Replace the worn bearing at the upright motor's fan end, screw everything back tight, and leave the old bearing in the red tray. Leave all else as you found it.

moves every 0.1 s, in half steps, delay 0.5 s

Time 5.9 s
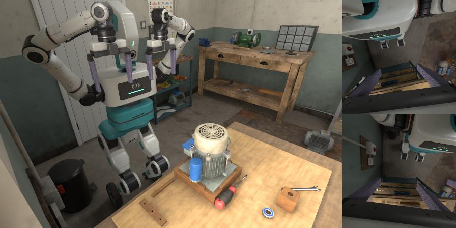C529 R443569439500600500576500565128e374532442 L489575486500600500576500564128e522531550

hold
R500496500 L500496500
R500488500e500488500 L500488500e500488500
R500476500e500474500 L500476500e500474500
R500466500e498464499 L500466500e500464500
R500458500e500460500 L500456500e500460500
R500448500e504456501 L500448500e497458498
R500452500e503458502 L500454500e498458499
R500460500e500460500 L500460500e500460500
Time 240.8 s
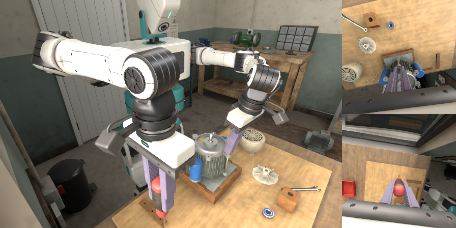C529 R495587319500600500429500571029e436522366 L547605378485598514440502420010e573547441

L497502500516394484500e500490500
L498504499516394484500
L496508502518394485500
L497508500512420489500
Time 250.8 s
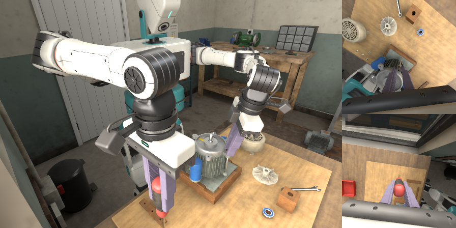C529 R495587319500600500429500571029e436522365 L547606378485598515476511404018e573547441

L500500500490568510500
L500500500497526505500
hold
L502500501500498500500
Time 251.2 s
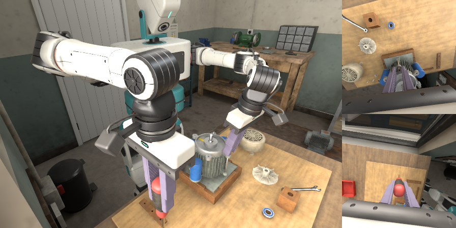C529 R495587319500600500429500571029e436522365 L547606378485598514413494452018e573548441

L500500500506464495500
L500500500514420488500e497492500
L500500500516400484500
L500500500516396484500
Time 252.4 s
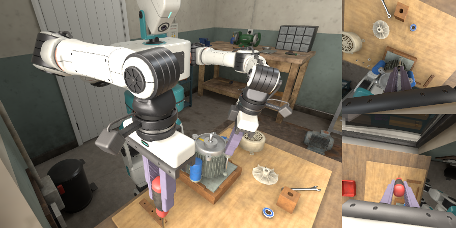C529 R495587319500600500429500571029e436522366 L547606378485598514494514401010e573547441

L501502498518394485500
L501502498518394485500e496492499
L501502498516394484500
L501502498516394484500
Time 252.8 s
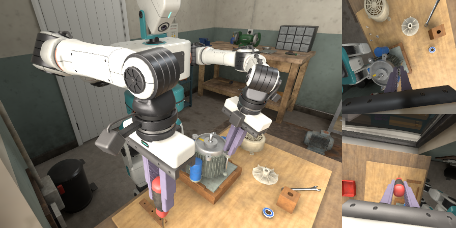C529 R495587319500600500429500571029e436522365 L547606378486598514569520431010e573545441

L500502500516394484500e500490503
L500502500516394484500
L502500501516394484500
L500500500516394484500e499488502
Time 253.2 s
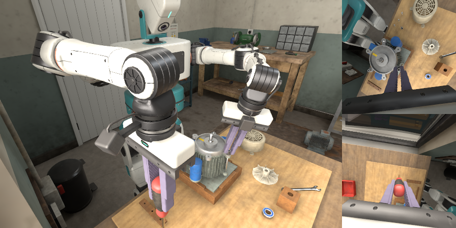C529 R495587319500600500429500571029e436522365 L547606378485598515599514505010e573544441

L500500500516394484500
L500500500516394484500
L500500500516394484500
L500500500516394484500e497488498
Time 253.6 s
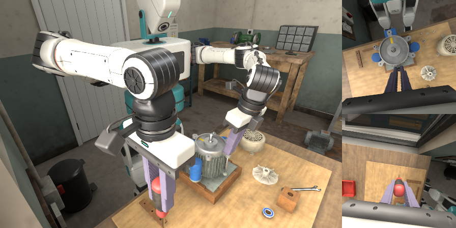C529 R495587319500600500429500571029e436522365 L547606378485598515565498576010e573543441

L500500500516394484500
L500500500516398484500
L500500500511430491500e496488499
L500502500505472496500
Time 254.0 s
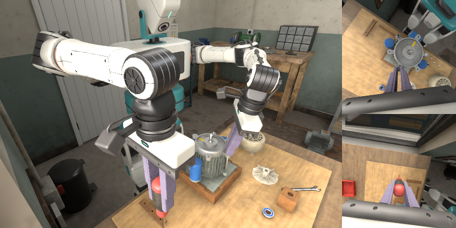C529 R495587319500600500429500571029e436522365 L547606378485598514488484598010e573541442

hold
hold
L501502498500502500508
hold
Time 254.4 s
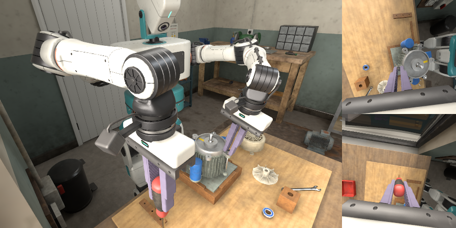C529 R495587319500600500429500571029e436522365 L547606378485598514427479565011e572538442

hold
hold
L500498500500504500500
L499498502494536505500
L499500502486578512500
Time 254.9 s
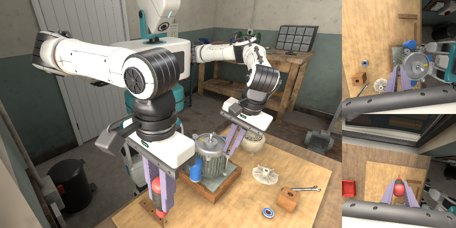C529 R495587319500600500429500571029e436522365 L547606378485598515425479563010e572538441

L502500501485600514500
L500500500485606514500e498506499
L498500499484606516500
L500500500484606516500
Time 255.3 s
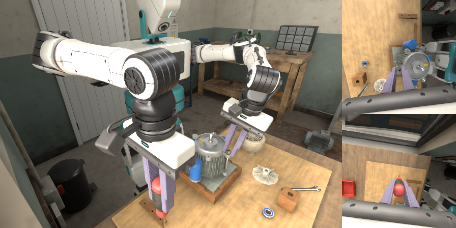C529 R495587319500600500429500571029e436522365 L547606378485598515429479567018e572538442

L502500501484606516500
L500500500484606516500e501510498
L500500500484606516500
L500500500484606516500e500504500
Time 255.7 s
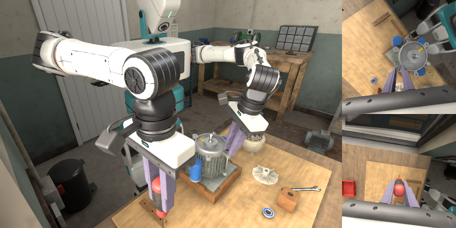C529 R495587319500600500429500571029e436522365 L547606378486598514497485599018e573540441

L500502500485606514500
L500500500484606516500
L499500502484606516500
L502500501482606515500e503502500
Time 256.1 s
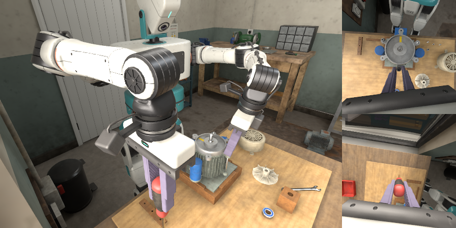C529 R495587319500600500429500571029e436522365 L547606378485598514571500571018e573543441

L500500500484606516500
L500500500484606516500
L500500500484606516500
L500500500484606516500e498502499
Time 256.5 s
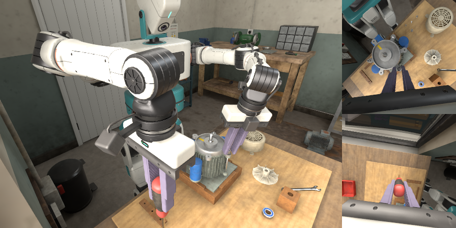C529 R495587319500600500429500571029e436522366 L547606378485598515599516497018e573545441

L498500499482606515500
L500500500482604515500
L500500500484604516500
L500500500484606516500e498502496
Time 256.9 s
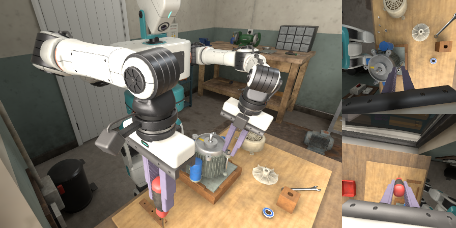C529 R495587319500600500429500571029e436522365 L547606378485598515562521425018e573547441

L500500500484606516500
L500500500482606515500
L500500500484606516500e500502503
L500500500484602516491
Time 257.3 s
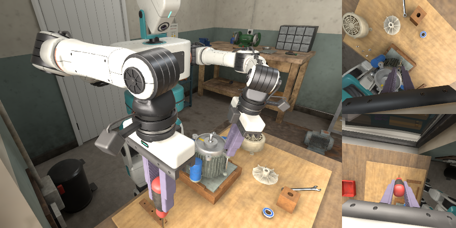C529 R495587319500600500429500571029e436522365 L547606378485598514486512402018e573548441

L500500500489570509500
hold
L502500501500504500497
L500500500500498500500
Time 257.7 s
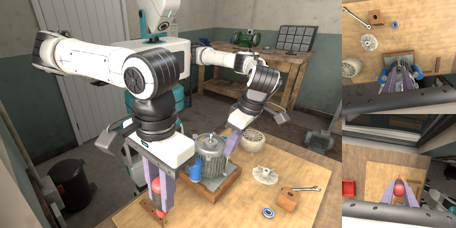C529 R495587319500600500429500571029e436521365 L547606378485598514418496443018e573549441

L500500500505464496500
L500500500512420489500
L500500500515398486500e500492497
L500500500516394484500
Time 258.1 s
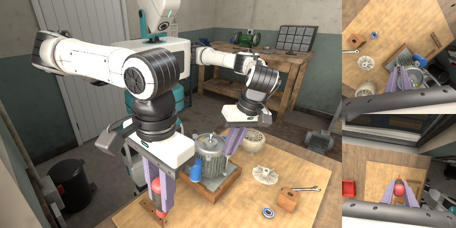C529 R495587319500600500429500571029e436521365 L547606378486598514403489481010e573549441

L500500500516394484500
L500500500516394484500e500494500
L500500500516394484500
L500500500518394485500
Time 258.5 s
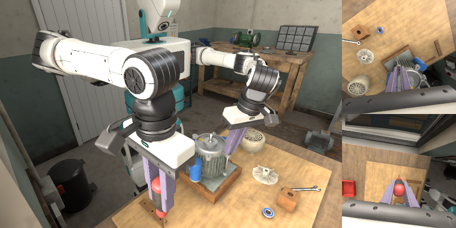C529 R495587319500600500429500571029e436522365 L547606378485598515417496444010e573548441

L500500500518394485500e497492498
L500500500517394483500
L500500500517394483500
L500500500518394485500e497488500
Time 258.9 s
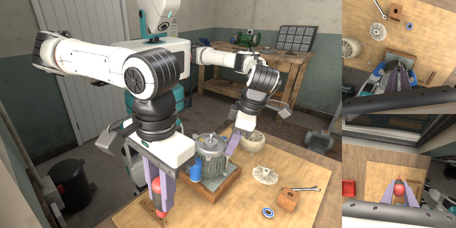C529 R495587319500600500429500571029e436522365 L547606378485598514484512402010e574547441

L500500500518394485500
L500502500518394485500
L500502500516394484500
L500502500516394484500e500492503
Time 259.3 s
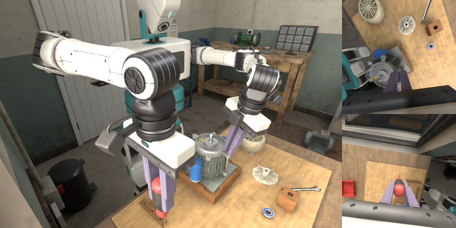C529 R495587319500600500429500571029e436522365 L547606378486598514561520424010e574546441

L500502500518394485500
L500502500518394485500
L500502500516396484500e499490502
L500502500516396484500
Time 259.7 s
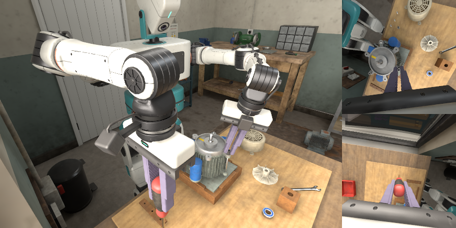C529 R495587319500600500429500571029e436522366 L547606378485598514599515495010e573544441

L500502500516394484500
L500500500516394484500e499488502
L500500500516394484500
L500500500516394484500
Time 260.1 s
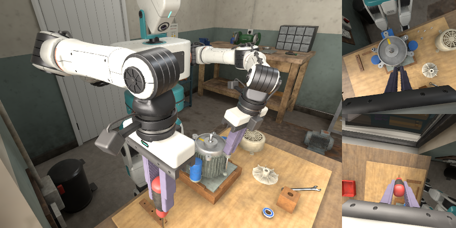C529 R495587319500600500429500571029e436522365 L547606378485598515572500570010e573542441

L500500500516394484500e496486499
L500502500516396484500
L500502500512430489500
L500502500505474496500
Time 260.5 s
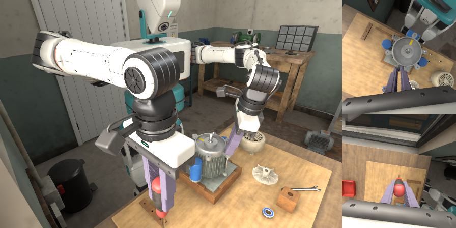C529 R495587319500600500429500571029e436522365 L547606378485598514499485599010e573540442

hold
L500502500500500500500
hold
L500502500502502501508
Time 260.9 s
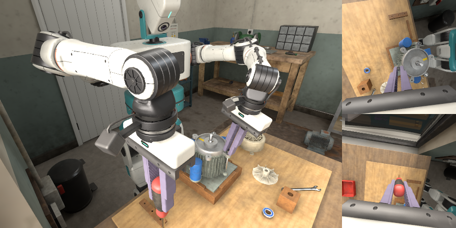C529 R495587319500600500429500571029e436522365 L547606378486598514429480568010e572538442

hold
hold
L500502500500500500500
hold
hold
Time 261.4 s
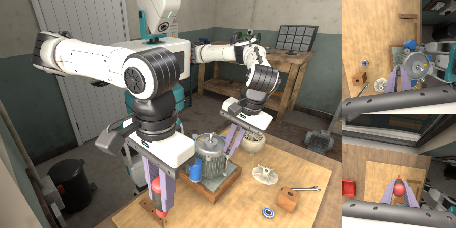C529 R495587319500600500429500571029e436522366 L547606378486598514425480563010e572538442

L500498500499504502500
L500498500494538505500
L500500500488580511500
L500502500485600514500e503508502
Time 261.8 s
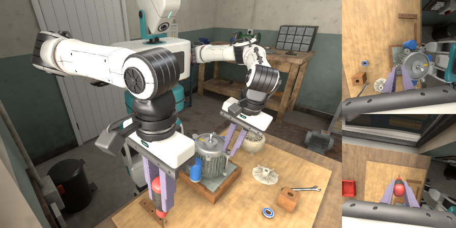C529 R495587319500600500429500571029e436522366 L547606378486598515425480563018e572538442

L502500501486604517500
L502500501484606516500
L500500500484606516500e502506501
L500500500484606516500
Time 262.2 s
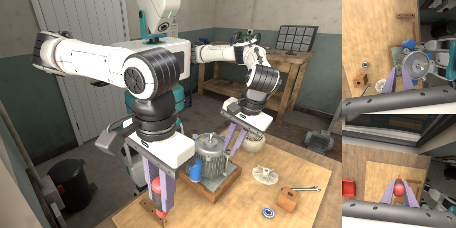C529 R495587319500600500429500571029e436522366 L547606378486598514441480578018e573539442

L498500499484606516500
L500502500484606516500
L500500500484606516500e500504500
L500500500485606514500
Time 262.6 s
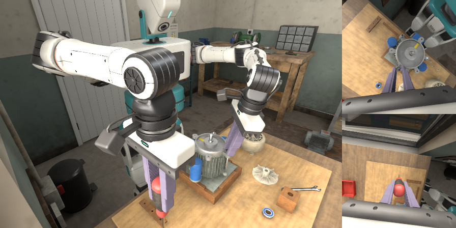C529 R495587319500600500429500571029e436522365 L547606378485598514517488598018e573541442

L500498500484606516500
L500500500484606516500
L500500500482606515500e501502498
L499500502482606515500
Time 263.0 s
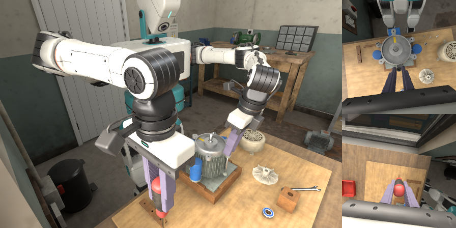C529 R495587319500600500429500571029e436522365 L547606378485598514583505555018e573544441

L500500500484606516500
L500502500484606516500
L500500500484606516500e498502496
L500498500484604516500
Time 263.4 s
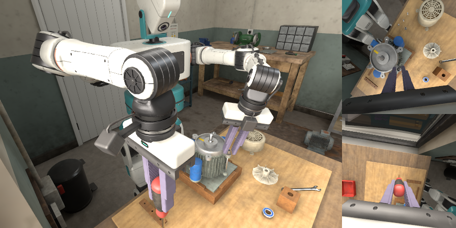C529 R495587319500600500429500571029e436522365 L547606378485598515595518476018e573545441

L500500500482604515500
L500502500482606515500
L500500500484606516500e498498499
L500500500484606516500
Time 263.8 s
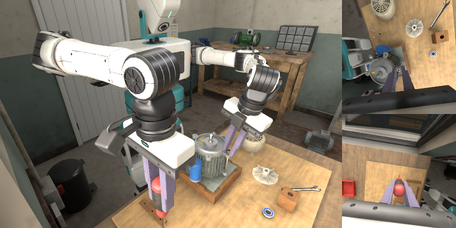C529 R495587319500600500429500571029e436522365 L547606378485598515545520413018e573547441

L500498500484606516500
L500500500484606516500
L500500500484602516491
L500500500489570509500e502498501
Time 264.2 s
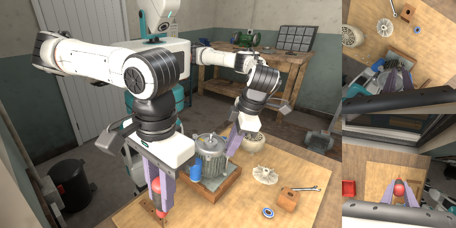C529 R495587319500600500429500571029e436522365 L547606378485598514466509406018e573548441

hold
hold
L500500500500500500500
hold
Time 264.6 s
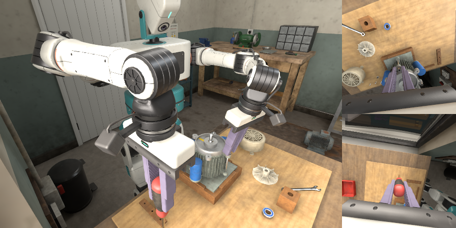C529 R495587319500600500429500571029e436522366 L547606378485598515409492460018e573550441

L500502500500498500500
L500502500506462495497
L502502501512416489500
L500502500516394484500e500492503
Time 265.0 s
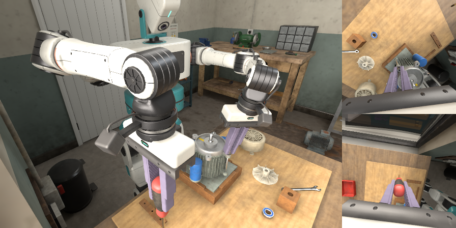C529 R495587319500600500429500571029e436522365 L547606378486598515403489481011e573549441

L500502500516390484500
L500500500517390483500
L500500500519390484500
L500500500517388483500e500492503
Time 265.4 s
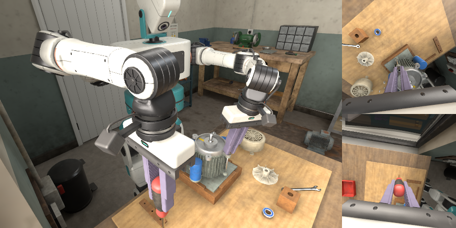C529 R495587319500600500429500571029e436522365 L547606378485598514413494451010e573549441

L500500500517388483500
L500500500519390484500
L500502500519390484500e496492499
L500502500517388483500
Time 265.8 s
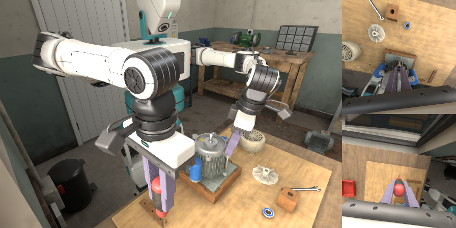C529 R495587319500600500429500571029e436522366 L547606378485598515479511403010e573548441

L501502498517388483500
L501502498518390485500e497490498
L501502498518390485500
L501502498517388483500
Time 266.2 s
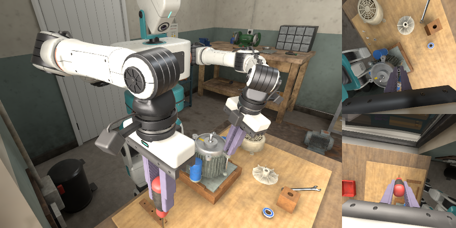C529 R495587319500600500429500571029e436522366 L547606378485598514560520423010e573546441

L501502498517388483500
L501502498516388484500e502492504
L500502500516388484500
L500502500516390484500
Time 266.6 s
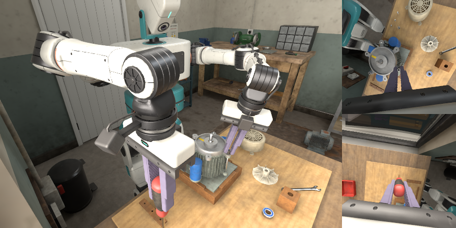C529 R495587319500600500429500571029e436522365 L547605378485598515599515497010e573544441

L500502500516392484500e498488499
L500502500512426489500
L500502500505472496500
hold
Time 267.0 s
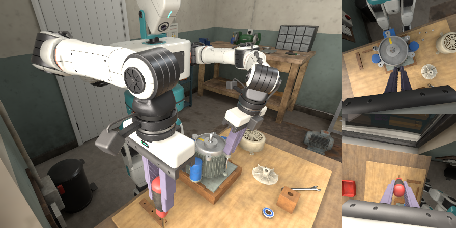C529 R495587319500600500429500571029e436522365 L547606378485598514567499574010e573543441

hold
L500502500501502498508
hold
hold
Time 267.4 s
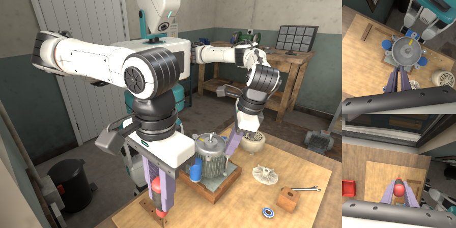C529 R495587319500600500429500571029e436522365 L547606378485598514519489598010e573541442

hold
hold
L500500500
L500498500498518503500
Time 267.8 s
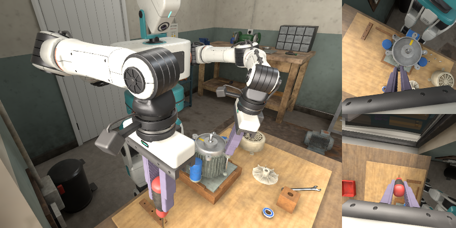C529 R495587319500600500429500571029e436522365 L547606378486598514519488598010e573541441

L500498500490560510500
L500500500485596514500
L502500501484610516500e500504500
L500500500484612516500
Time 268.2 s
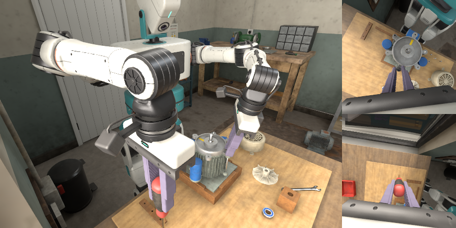C529 R495587319500600500429500571029e436522365 L547606378486598515519488597018e573541441

L500500500483610517500
L500502500483610517500
L503500500482610515500e502504501
L500500500482612515500
